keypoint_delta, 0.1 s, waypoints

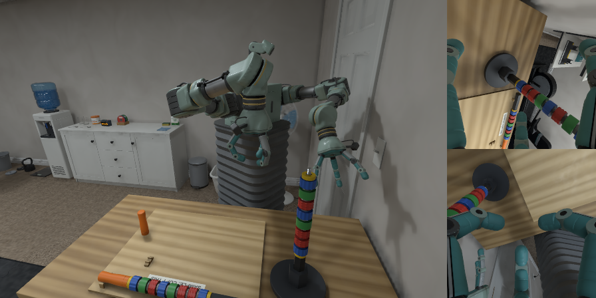R 76 259 581, 0 100 0, -41 0 91, 46, tips 0 -31 133, 26 15 133, -27 15 133. L 368 374 657, 6 78 -63, 56 -55 -62, 142, tips 0 82 147, 71 -41 147, -71 -41 147. Base. Camera 671, -1 35 94, 100 4 0

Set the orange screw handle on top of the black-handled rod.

R458523518507501500491500502t500500500i500500500m500500500 L500501500501499500500499500m500500500 B501500500
